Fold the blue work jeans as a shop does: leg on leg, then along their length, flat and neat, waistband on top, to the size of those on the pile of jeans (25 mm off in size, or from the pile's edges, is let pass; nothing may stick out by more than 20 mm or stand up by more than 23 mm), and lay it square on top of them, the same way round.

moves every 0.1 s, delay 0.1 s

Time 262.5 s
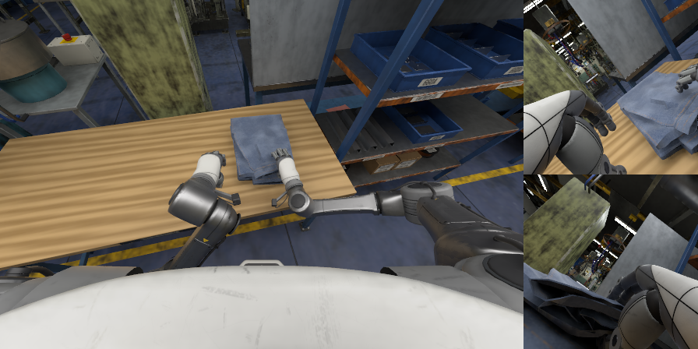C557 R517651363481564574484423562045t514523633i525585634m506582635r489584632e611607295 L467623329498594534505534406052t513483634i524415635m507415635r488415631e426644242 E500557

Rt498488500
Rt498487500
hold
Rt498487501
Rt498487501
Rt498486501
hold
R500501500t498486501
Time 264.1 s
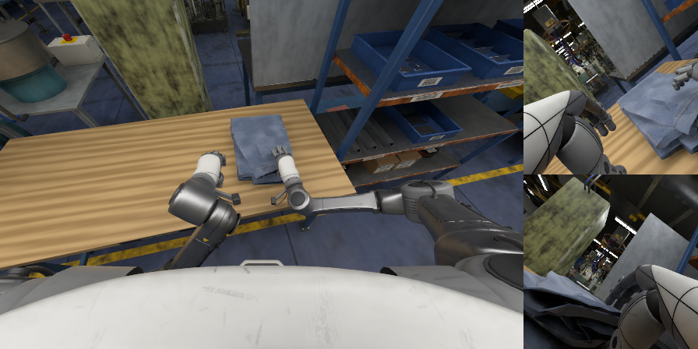C557 R516649364481565574484424563055t512514634i525585635m506585635r488585631e611607296 L467623330498594534505534406052t513483634i524415635m507415635r488415631e426644243 E500557

R499500501501500500500t499493500
R501501498t499494500
R503501495t499495500
R504500492501500500500t499496500
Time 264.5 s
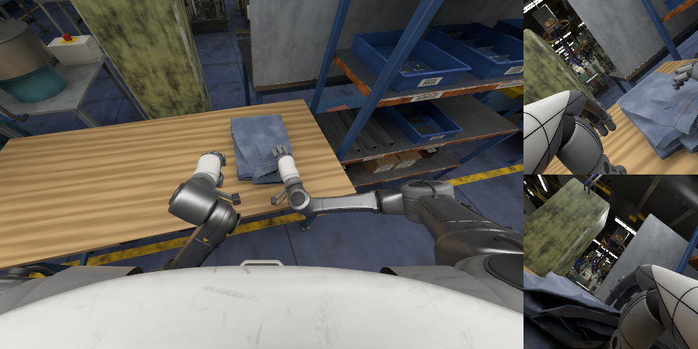C557 R516649363480564574484423562055t512513634i525585635m506585635r488585631e611607296 L467623330498594534505534406052t513483634i524415635m507415635r488415631e426644242 E500557

R505500491
R505500490t499496500
R505500490501499500500t500497500e505497498
R505499491
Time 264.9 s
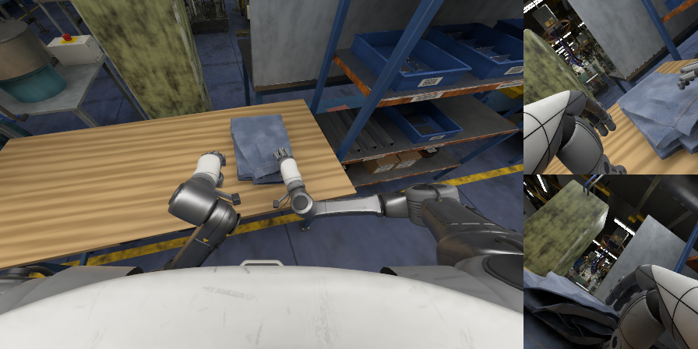C557 R518649360480564575484423562055t512514634i525585635m506585635r488585631e613607294 L467623329498594534505534406052t513483634i524415635m507415635r488415631e426644242 E500557

R505499491t500498499
R505499491
R505498491t500499500
R505497492499500500500t500501500
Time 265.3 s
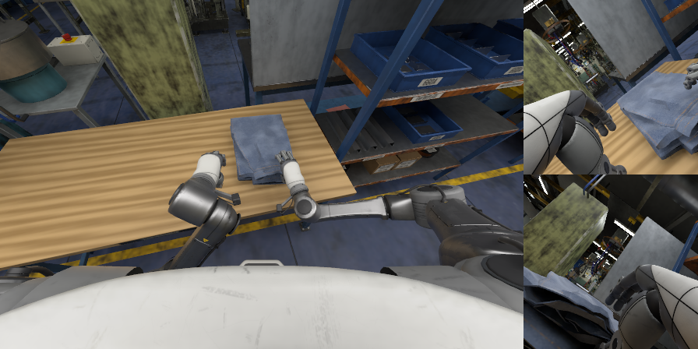C557 R520649356480563575484422561056t512513634i525585635m506585635r488585631e615606292 L467623329498594534505534406052t513483634i524415635m507415635r488415631e426644242 E500557

R505497492t500503500
R505498491499500499500t501504500
R505498491499500499500
R504497491
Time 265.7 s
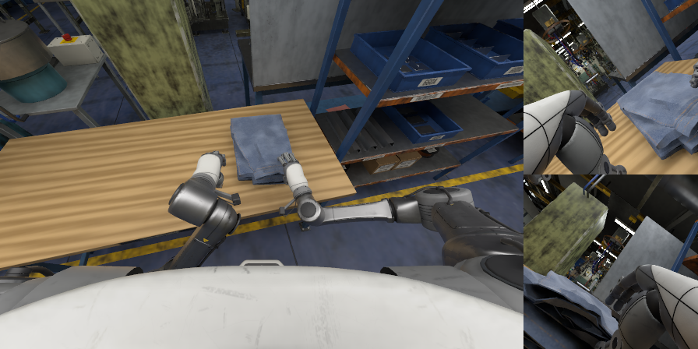C557 R522648354480564574483423562054t513515634i525585635m506585635r488585631e618605290 L467623329498594534505534406052t513483634i524415635m507415635r488415631e426644242 E500557

R504497492499500500500
R505498492e505496499
R505498491499500500500
R505498491
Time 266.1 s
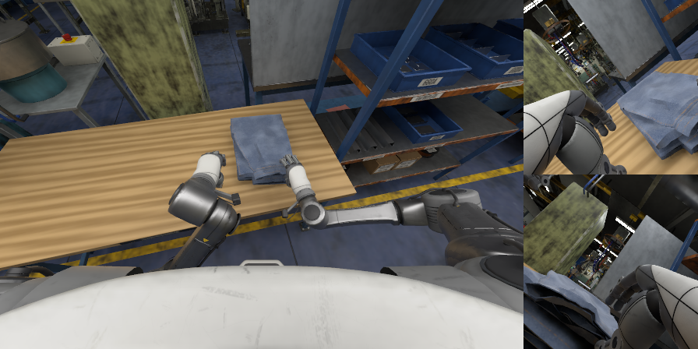C557 R524648350480565573483424563052t513517634i525585635m506585635r488585631e620604289 L467623329498594534505534406052t513483634i524415635m507415635r488415631e426644242 E500557

R505497491499500499500
R507493493496501499500
R511486495492501498500
R513480496490501497500
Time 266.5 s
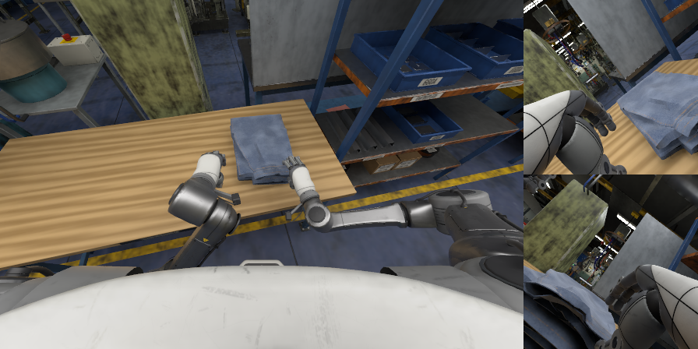C557 R528646347481569570483427567052t513517634i525585635m506585635r488585631e623603287 L467623329498594534505534406052t513483634i524415635m507415635r488415631e426644242 E500557

R515479496489501497500e517474503
R515479496489501497500
R515479497488502497500
R513480499489502497500
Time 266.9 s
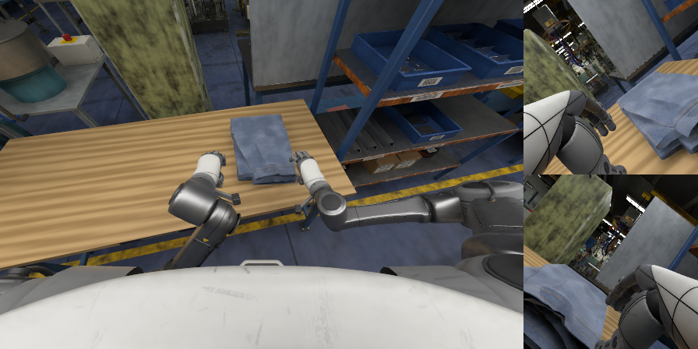C557 R534638345485580558481440578052t513517634i525585635m506585635r488585631e630593287 L467623329498594534505534406052t513483634i524415635m507415635r488415631e426644242 E500557

R513481502489501497500
R512484509490501497500
R510488517491502497500e505473512
R508491522491502498500e501473515
